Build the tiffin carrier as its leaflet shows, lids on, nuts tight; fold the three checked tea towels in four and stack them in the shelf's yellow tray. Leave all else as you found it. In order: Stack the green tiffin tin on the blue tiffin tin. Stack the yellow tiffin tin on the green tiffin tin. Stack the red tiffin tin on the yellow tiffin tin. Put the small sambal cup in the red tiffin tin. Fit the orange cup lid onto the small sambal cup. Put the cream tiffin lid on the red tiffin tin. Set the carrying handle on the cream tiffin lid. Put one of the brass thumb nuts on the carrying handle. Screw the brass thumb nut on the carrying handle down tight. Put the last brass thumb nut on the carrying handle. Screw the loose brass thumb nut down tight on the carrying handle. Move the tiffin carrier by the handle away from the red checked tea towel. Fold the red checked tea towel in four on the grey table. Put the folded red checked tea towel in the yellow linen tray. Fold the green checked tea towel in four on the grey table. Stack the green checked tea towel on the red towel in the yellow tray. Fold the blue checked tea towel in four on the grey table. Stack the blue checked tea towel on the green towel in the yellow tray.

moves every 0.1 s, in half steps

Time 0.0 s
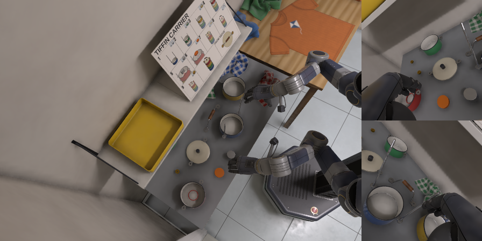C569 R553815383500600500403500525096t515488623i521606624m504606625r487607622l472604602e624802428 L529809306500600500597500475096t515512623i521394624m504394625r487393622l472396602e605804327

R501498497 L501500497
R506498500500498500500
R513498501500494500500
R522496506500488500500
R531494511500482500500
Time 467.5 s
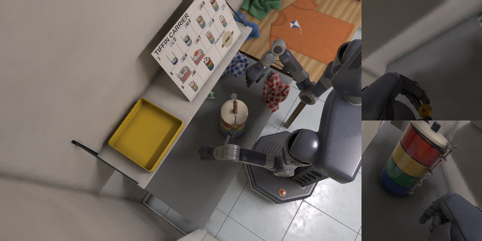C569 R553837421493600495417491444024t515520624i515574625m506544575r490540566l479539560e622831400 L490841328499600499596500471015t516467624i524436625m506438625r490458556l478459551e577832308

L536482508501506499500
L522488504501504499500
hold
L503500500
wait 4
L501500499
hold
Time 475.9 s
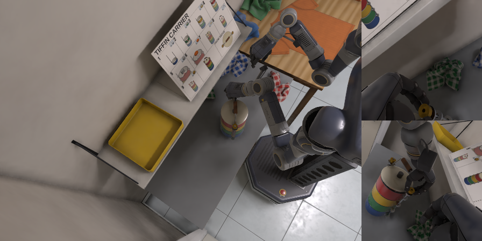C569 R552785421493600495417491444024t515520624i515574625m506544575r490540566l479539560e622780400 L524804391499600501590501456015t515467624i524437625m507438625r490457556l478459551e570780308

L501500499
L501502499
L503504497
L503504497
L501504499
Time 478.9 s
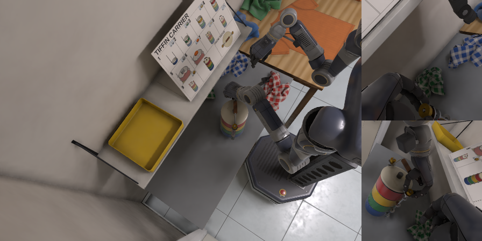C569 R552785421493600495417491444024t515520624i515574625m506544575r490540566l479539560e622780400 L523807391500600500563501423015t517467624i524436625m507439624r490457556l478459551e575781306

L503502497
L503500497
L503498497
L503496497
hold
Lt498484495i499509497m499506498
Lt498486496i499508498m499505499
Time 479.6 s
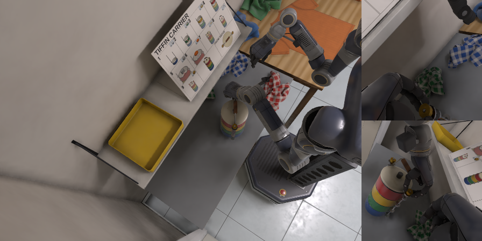C569 R552785422493600495417491444024t515520624i515574625m506544575r490540566l479539560e622780400 L524807391500600500563500422015t516467624i524436625m506439625r490457556l478459551e575781306

Lt498484495i499509498m499506498
Lt499488496i499508498m500505498
Lt500496499i500503499m500502499
Lt500501500i500499500m500499500
Lt500502500i500498500m500498500
Lt500503500i500497500m500497500
Lt500504500i500496500m500496500
Lt499505500i500496500m500495500r500502503l500500503
Lt499504500i500499500r500502506l500501503
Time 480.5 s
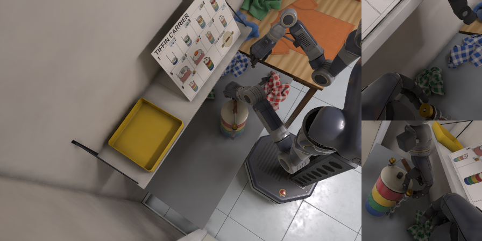C569 R553785421493600495417491444024t515520624i515574625m506544575r490540566l479539560e622780400 L524806391500600500563500422026t516472624i524431626m506434625r490458557l478459551e575781306

Lr500501504l501502506
Lm500499500r500500502l501501503
Lr500500502l500500503
Ll500500502
Lr500500502
Lr500500502
Lr500500502l501500501
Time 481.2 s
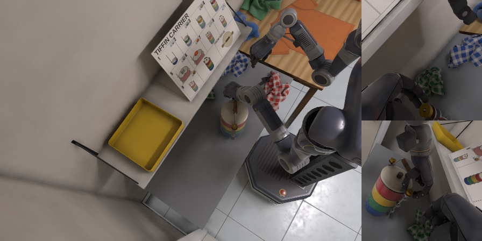C569 R552785421493600495417491444024t515520624i515574625m506544575r490540566l479539560e622780400 L524806391500600500563500422029t515475624i524431626m506431625r490459564l478460558e575781306

L501496499t500501500m500499500r500500502
L501486499
L501476499i500499500r500501501l500501501
L503468500t500501500r500501501
L501464499t500502500i500498500m500499500
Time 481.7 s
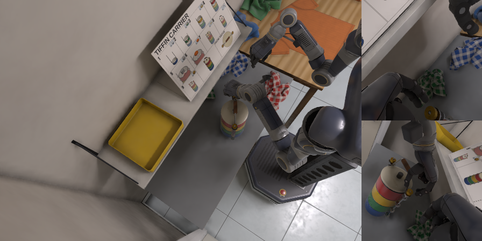C569 R552785421493600495417491444024t515520624i515574625m506544575r490540566l479539560e622780400 L524801391500600500563500422031t515476624i524430626m506430625r490460566l478461560e573781307

L502456493503498497500
L501448486509496495500t500502500i500498500m500498500
L500446473513492491500
L498450462521488487500t500502500m500498500
L498462459524486484500t500501500
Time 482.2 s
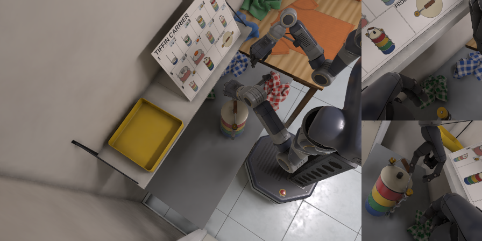C569 R552785421493600495417491444024t515520624i515574625m506544575r490540566l479539560e622780400 L523787386507599513569505428036t515478624i524428626m506428625r490460566l478461560e574781307

L496476460524484484500
L495490461524484484500
L495500461525484486500
L496502463525484486500e565492503
L496502463524486484500e558490510
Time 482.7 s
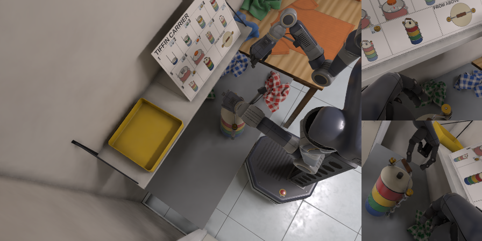C569 R552786421493600495417491444024t515520624i515574625m506544575r490540566l479539560e622780400 L522786376518591538580509441036t515478624i524428626m506428626r490460566l478461560e590779305

L496500463524486484500
L496502463525484486500
L495502461525484486500
L495502461524486484500
L496502463524486484500
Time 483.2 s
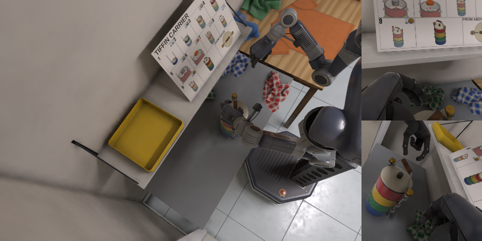C569 R553785421493600495417491444024t515520624i515574625m506544575r490540566l479539560e622780400 L521785367524576560589508455036t515478624i524428626m506427626r490460566l478461560e602776309

L499504463524484484500
L499504463524484484500
L498504462525486486500
L496504463525486486500
L498504467522486486500
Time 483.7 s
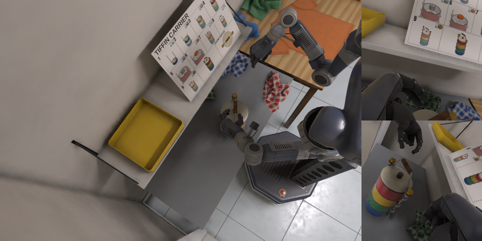C569 R553785421493600495417491444024t515520624i515574625m506544575r490540566l479539560e622780400 L519786358523557579595504470036t515478624i524428626m506427626r490460566l478461560e607773314

L501510477521488487500
L503516489518490490500
L504522504510494493500
L508524517
L509522522
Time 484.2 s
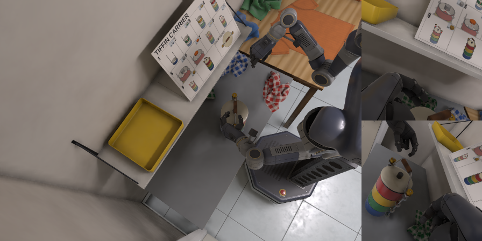C569 R552785421493600495417491444024t515520624i515574625m506544575r490540566l479539560e622780400 L520791359522547586597500476036t515478624i524428626m506427626r490460566l478461560e610772316

L508518517
L505510509
hold
hold
hold
R493502490501498499500
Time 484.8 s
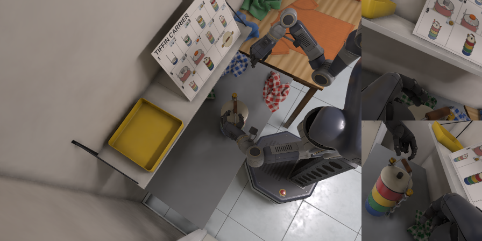C569 R552785421493600495417491444024t515520624i515574625m506544575r490540566l479539560e622780400 L521793361522547586597500475036t515478624i524428626m506427626r490460566l478461560e612771316

R483506478501496499500
R471508464501494499500
R461512454503494497500t500501500i500499500
R451516442504492496500t500500501i501500500
R444518435504490496500t500501500i500499500
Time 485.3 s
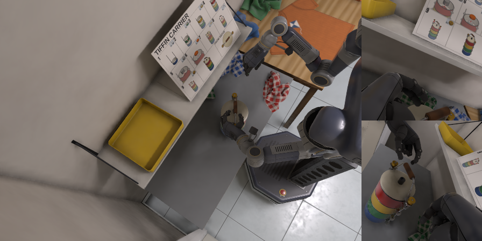C569 R543789411496600497420495440024t515520624i515573625m506544575r490540566l479539560e620779400 L521793361522547586597500476036t515478624i524428626m506427626r490460566l478461560e612771316

R441518432503490495500
R443518433503490495500i499500500
R449520443503492497500
R460524455503494500500t500499500
R472524469
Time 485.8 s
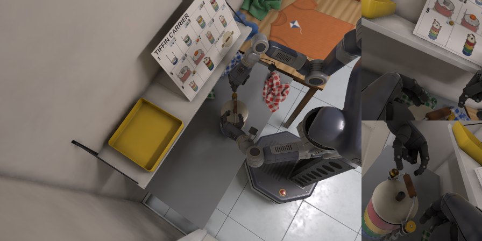C569 R528795396500600500426500433023t515521624i515573625m506544575r490540566l479539560e611777399 L520793361522547586597500476036t515478624i524428626m506427626r490460566l478461560e612771316

R481524479
R485520484
R488516489
R495510494
hold
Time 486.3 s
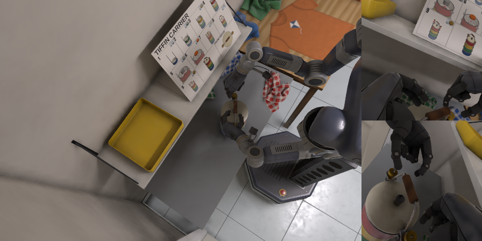C569 R524800392500600500426500433024t515520624i515573625m506544575r490540566l479539560e610777399 L521793361522547586597500475036t515478624i524428626m506427626r490460566l478461560e612771316

hold
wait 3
R501498501
hold
hold
hold
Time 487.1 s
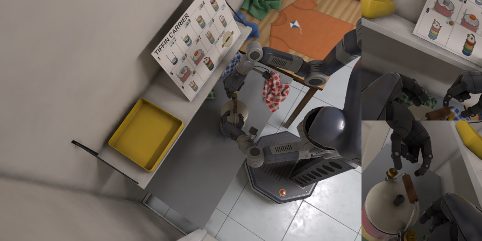C569 R524800392500600500426500433024t515520624i515573625m506544575r490540566l479539560e610777399 L520793361522547586597500475036t515478624i524428626m506427626r490460566l478461560e612771316

R503506500t500503500i500497500m500500499 L504502507t500499500i500501500m500501500
R503516500t500507499i501493499m500500497r500500498l500500498 L506506513
R503520500t500502500i500498500m500500499r499500500l501500500 L509508516t500494499i499504499m500503499
R503520500t501505499i501495499m500500499r500500499l500500499 L509508516t500497500i500503500m500504500
R506520500t500498501i500502501m500500502r500500501l500500501 L508508515t500495499i499503499m500503499
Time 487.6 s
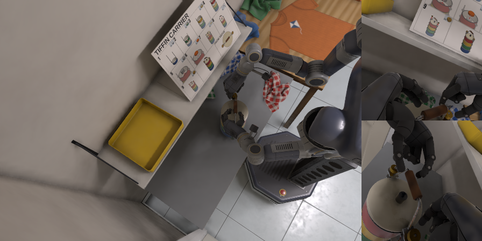C569 R524804392500600500426500433017t515524624i515570625m506543573r490540565l479539559e612777399 L522794364522547586597500475029t515475624i524431625m506430625r490460566l478461560e613770315

R506518500500500500500 L506506513500498500500t500500501i500501500m500501500e505496506
R503510500 L505504509t500494499i500503499m500503499r500500499l500499499
Lt500502500i500498500m500499500r500500501l501500500
Lt500502500i500499500m500500501
Li500499501m500499501r500500501
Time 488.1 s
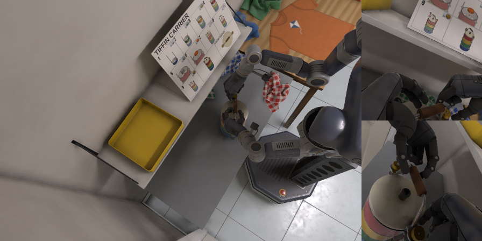C569 R524807392500600500426500433020t515523625i515571626m506543574r490540566l478539559e613777399 L522796366521547586597500476027t515473624i524432625m506432625r490460566l479461560e614770316

Lt500497501i500502501m500503501
Li500503501m500505500
Lt500495500i500505500m500506500
Lt500498499i500502499m500502499
Lt500493498i500504499m500503499r500500498l500499499
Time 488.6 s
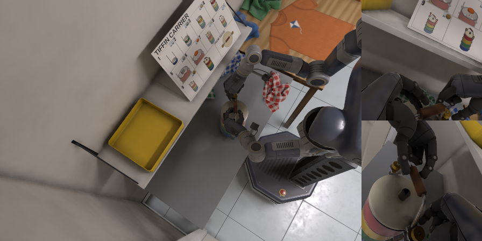C569 R524807392500600500426500433020t515522625i515571626m506543574r490540566l479539559e613777399 L522796366521547586597500476019t515470624i524436625m506437625r490460566l479461560e614770316

R501500499 Lt500498500i500501500r500500499l500499500
Lt500495499i500503500m500503499r500500499l500500499
Lt501492498i499504499m500504499r500500497l500500497
Lt500494498i500503499m500503499
Lt500494498i500503499r500500497
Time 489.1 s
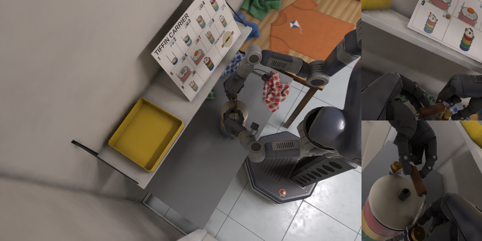C569 R524807392500600500426500433020t515522625i515571626m506543574r490540566l479539559e613777399 L522796366521547586597500476013t515467624i523439625m506440625r490460563l479461557e614770316

Lm500503499r500500497l501499498
Ll501499498
Lt500493498r500500497l501499498
Rt500506500i499494500 Lr500499497l500500498
Rt500507500i500494500 Ll500500498
Ri500493500 Lr500499498l500500498
Rt500506500i501493500 Lt501492498m500503499r500499498l500499498
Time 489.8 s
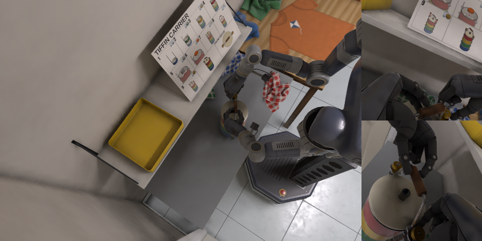C569 R524807392500600500426500433012t515528625i515566626m506543574r490540566l479539559e613777399 L522796366521547586597500476013t515467623i524439625m506440624r490459558l479460553e614770316

Rt500503499i500496499
Rt501508497i501492497m500500498r500500498l500500499 Li499503499r500499499
Rt501513495i502487495m500500497r500500497l501500497 Lm500504498r499499499
Rt501515495i502486495 Lt500492498
Rt501515496m500500497r500500497l501501497 Lt500491498r499499499
Rt501515496i502486496m500500497r500500497l501500498
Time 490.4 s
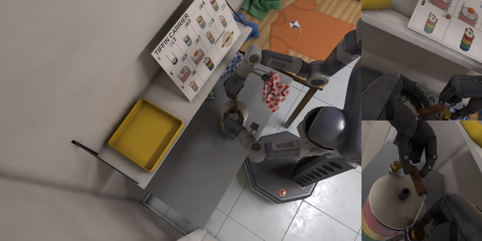C569 R524807392500600500426500433008t515529624i515562625m506544571r490540563l479539557e613778399 L522796366521547586597500476013t515467624i523439625m507440624r490458556l478459551e614770316

R501498499500504500500t501516496m500500497l500500498 Li500504499
R501498499500522500500i502486495m500500497r500500497l500500498
R501498499500540500500t501516495i502485495m500500497l500500498 Lt500493498i500503500m499504499r500499500
R503498497500550500500t502517495m500500497r500501497l500501498 Lt500494498i499502500m499503499
R503498500500552500500m500500497l500501498 Lt500496499i499501500m500502500
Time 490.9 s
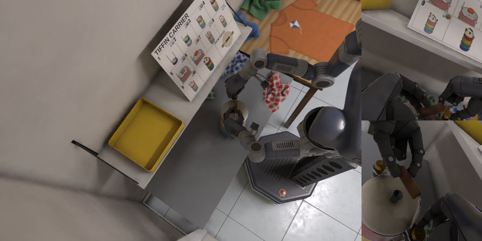C569 R524807392501600500409500459008t512530624i515562625m507544566r490540558l479540553e618779397 L522795366521547586597500476013t515467624i524439625m506440625r490457556l478459551e614770316

R503498500500550500500 Lt500497499i499500500m500501500r500501502l500500501
R501498499500550500500t505516495m500501497r499501499l500501499 Lt500498500r500501503l501501502
R501498499500552500500 Lt500499500r500501504l501501503
R501496499501550501500 Li501499500m500501500r500501503l501501503
R501498499501530501500t506517495r500501499l500501499 Lt500499500r500501503l500501503
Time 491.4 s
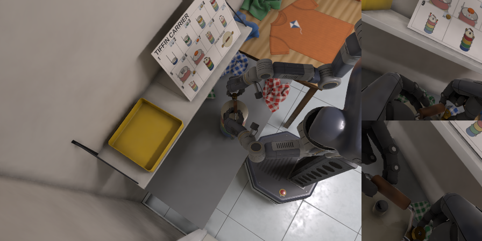C569 R524807392500600500400500503008t513530624i515562625m507545563r490541557l478541552e623780395 L522795366521547586597500476015t515468624i524438625m506440625r490459560l479460555e614770316

R501498499500510500500 Lr500501503
Lm500500499l500500502
Lt500500499r500500502
R501498499500504500500 Ll501500501
R501498499500520500500 Lr500500501l501500501
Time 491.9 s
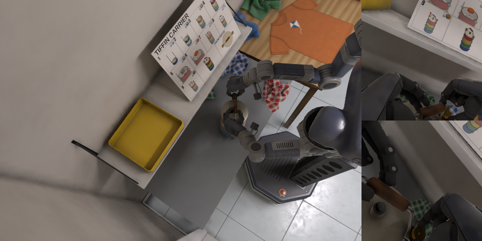C569 R524807392500600500400500508008t514530624i515562625m507545563r490542556l478542551e623780395 L522796366521547586597500476016t515469624i524438625m506439624r490459563l479460557e614770316

R503498497500538500500 Lt500496499i499502499m500501500
R503498497500548500500 Lm500502500r500500499l500500499
R501498499500550500500 Lr500500497l500500498
R501498499500550500500 Lt500495499i500502500m500502499
R501498499500550500500 Lt500494499m500503499r500500497l501499498
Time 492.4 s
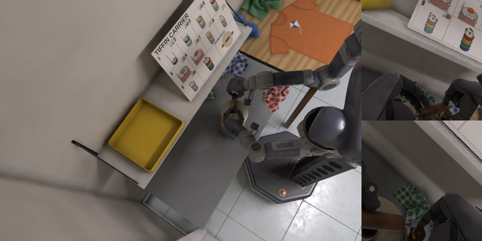C569 R524807392500600500414500551008t514530624i515562625m507545563r490542556l478542551e621779394 L522796366521547586597500476014t515468624i524439625m506440625r490459561l478460556e614770316

R501498499500550500500 Lt500493499i500503500r500500497l501499498
R503496497500546500500 Ll500499498
R503496497500528500500 Lt500494498r500499498l500500498
R501498499500510500500 Lt500496499i500501500l500500499
R501498499t507516495r500501500 Lt500497499m500501499r500499500
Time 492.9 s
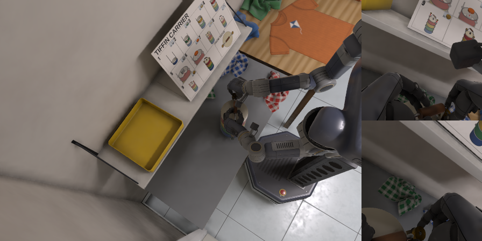C569 R524807392500600500430500572008t513530624i515562625m507545563r490542556l478542551e616778391 L522796366521547586597500476013t515467624i524439625m506440625r490458558l478459553e614770316

Lr500500501l500500501
Rt505512496i502489496 Lt500498500m500501500r500500502l500500502
Rt501504499i501496499 Lt500499500i500500499m500501500r500501503
Rt499499500i500501500r500499500 Ll501501502
Rt499498500i500502500 Lr500501503l501501502
Rt499497500i499503500 Lt500499500l501501502
Rt500496500i500503500
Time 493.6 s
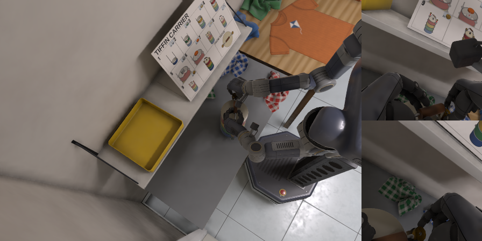C569 R524807392500600500430500572012t513528624i515565625m507545563r490542556l478542551e616778391 L522796366521547586597500476015t515468624i524439625m506439625r490460563l479461556e614770316

Rt500497500 Lr500500501l500500501
Rt501498500i500502500m500499505r500499502l500499501 Ll500500501
R503500500500494500500i500502500m500498507r500499506l501498505 Lr500500501
R503500500500466500500t501500500m500498508r500500505l501497505 Lm501500500
R503500500500436500500m500500504r500499504l501498505
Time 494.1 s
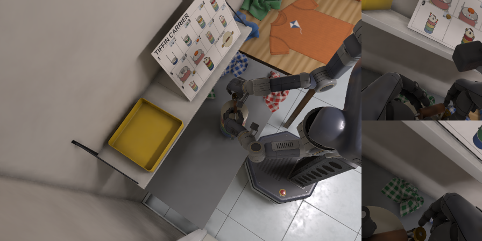C569 R524807392500600500423501563016t514525624i515569626m507543569r490541561l479540555e618779392 L522796366521547586597500476015t515469625i524439625m506439625r490460564l479461558e614770316

R504500502500422500500m500501504r500500502l500500503
R504498502500418500500t501500500m500500502r500500502l500500503 Li500500501m499500500l500500501
R503498500500418500500m500500502r500500502
R501500501500418500500m500500502r500500502
R501500499499418501500r500500502l500500501e482498500
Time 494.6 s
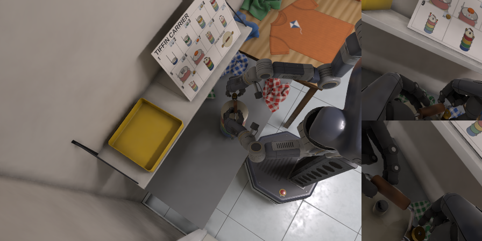C569 R524807392501600500400501493016t515525624i515569626m507543573r490541564l478539559e622780396 L522795366521547586597500476015t515468625i524438626m506439625r490460564l478461559e614770316

R501498499499418501500r500500502
R503498497501416501500
R503498500501422501500
R501498499499452501500 Lr500500501
hold
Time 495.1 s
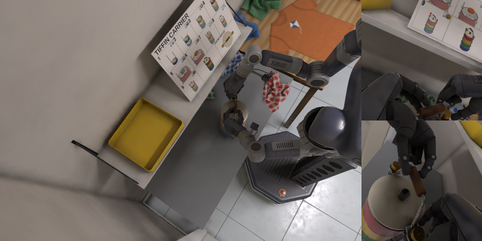C569 R524807392500600500426500432016t515525624i515569626m507543574r490541566l478539559e612777398 L522796366521547586597500476015t515468625i524438626m506439625r490460564l478461559e614770316

R503500500500498500500
Rt500503500i500495500
Rt500504500
Ri500494500
Rt500503500i500495500
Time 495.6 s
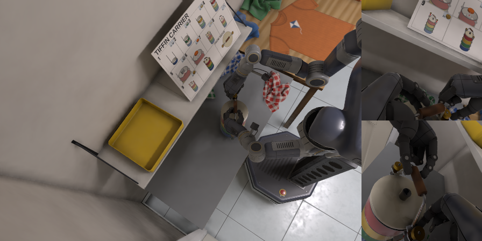C569 R524807392500600500427500432011t515528624i515564626m507543574r490541566l478539559e612777398 L522796366521547586597500476015t515468625i524438626m506439625r490460565l479461559e614770316

Rt500499500i500499500
Rt500506499i501493498m500500499r500500499l501500499
Rt501512497i502487496m500500497r500500497l501500497
Rt501517495i502484494
R503498500500504500500m500500497r500500497
R503498500500524500500t501517495i503484494m500500497r500500497l501500498
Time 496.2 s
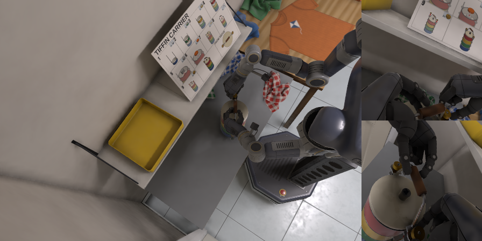C569 R524807392501600499425500434008t515530624i515562625m507543571r490540563l479539557e612778398 L522796366521547586597500476015t515468625i524438626m506439625r490460565l479461559e614770316

R501498499500546500500m500500497l501501498
R503498497500556500500m500500497r500500497l500500498
R503498500501558501500t504517495m500500497r500500497l500500498
R501498499501560501500
R501498499500560500500t506517495m500500497r500501497l500501498
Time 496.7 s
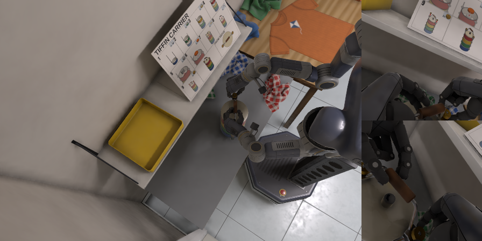C569 R524807392500600500403500476008t512530624i516561625m507543567r491540559l479540554e621780396 L522796366521547586597500476015t515468625i524438626m506439625r490460565l479461559e614770316

R501498499500558500500
R501498499500558500500
R501498499500558500500t506517495i502484495m500501498r499501499l500501499
R501498499500558500500
R503498497500560500500
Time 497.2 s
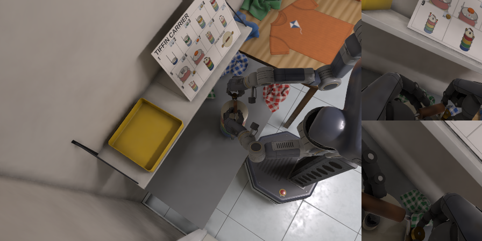C569 R524807392500600500407500536008t513530624i516561625m507544563r490542557l478541552e623780394 L522796366521547586597500476015t515468625i524438626m506439625r490460565l479461559e614770316

R503498497500560500500t506517495r500501499l500501499
R500498497500558500500
R500498497500554500500
R502498496500534500500
hold
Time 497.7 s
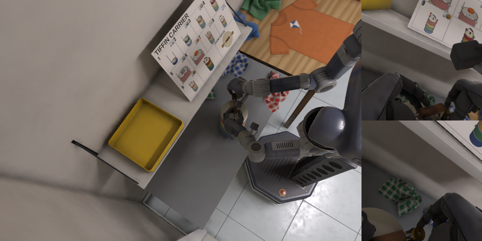C569 R524807392500600500430499571008t513530624i516561626m507544563r490543556l478542551e616778391 L522796366521547586597500476015t515468625i524438626m506439625r490460565l479461559e614770316

R503498497499502499500t507517495
hold
Rt506513497i501488496
Rt502504499i500496499
Rt500499500i500501500
R501500499t500498500i500502500
Rt500497500i500503500
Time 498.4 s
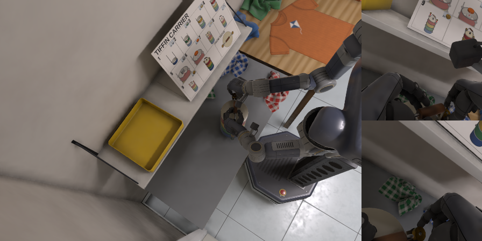C569 R524807392500600500430500572012t513528624i516564626m507544563r490543556l478542551e616778391 L522796366521547586597500476015t515468625i524438626m506439625r490460565l479461559e614770316

Rt500496500i500504500
Rt501496500i500505500m500499505r500500503l500498503
Rt502499500m500500506r500499504l500499503
Rt502500500m499500506r500498507l501498506
Ri499500499m499500506r500499504l500499502
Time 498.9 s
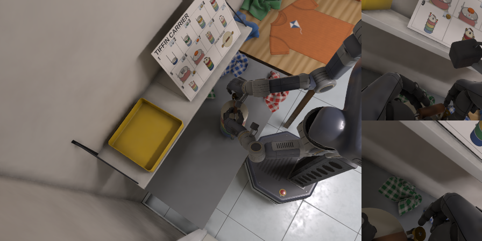C569 R524807392500600500430501572017t514525624i516569626m507544569r490541560l478541554e616778391 L522796366521547586597500476015t515468625i524438626m506439625r490460565l479461559e614770316

R503498500500494500500m500499505r500500504l501498503
R503498500500466500500i499500500m500500502r500500502l501499503
R503500500500436500500m500500502r500500502
R503500500500422500500r500500502
R503498500500418500500l500500501
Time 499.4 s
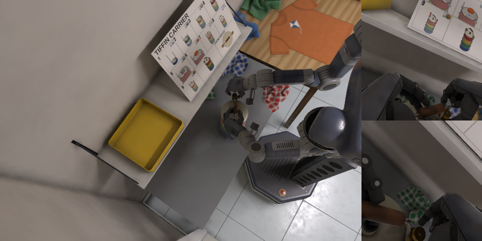C569 R524807392501600500408501538017t515525624i515570626m506543573r490541565l479539559e622780394 L522796366521547586597500476015t515468625i524438626m506439625r490460565l479461559e614770316

R503498500501418501500r500499501
R501498499500418503500r500499501l500500501
R501500499499418501500
R501500499500418500500
R501498499500418500500
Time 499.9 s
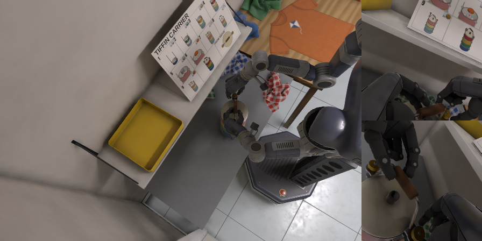C569 R524807392501600500410501456017t515525624i515570626m506543574r490540566l479539560e619779397 L522796366521547586597500476015t515468625i524438626m506439625r490460565l479461559e614770316

R503498500500422500500e447486510
R503498500499452501500
R501498499499482501500
hold
Rt500503500i500495500
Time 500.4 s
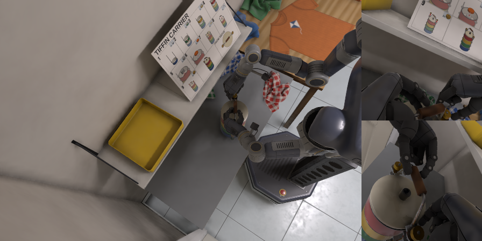C569 R524807392500600499427500431017t515525624i515569626m506543574r490540566l479539560e612777398 L522796366521547586597500476015t515468625i524438626m506439625r490460565l479461559e614770316

Rt500504500i500494500
Ri500494500
Rt500503501i500494500
Rt500503501
Rt501502499i501495498
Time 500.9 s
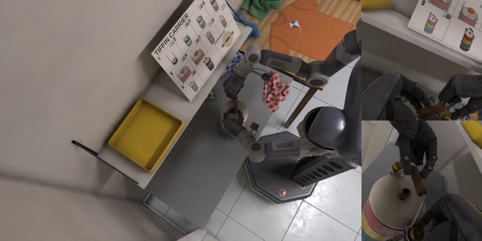C569 R524807392500600499427500431010t515528625i515563626m506543574r490540566l479539560e612777398 L522796366521547586597500476015t515468625i524438626m506439625r490460565l479461559e614770316

Rt501509497i502490496m500500498r500500498l500501498
Rt502515495i503484495m500500497r500500497l501500497
R503498500500504500500t502516495i503484495l501500497
R504498499500526500500t501516495i502483495m500500497r500500497l501500497
R503500497501548499500t502516495i502483494m500500497r500500497
R504498499500556500500m500500497r500500497l500500498
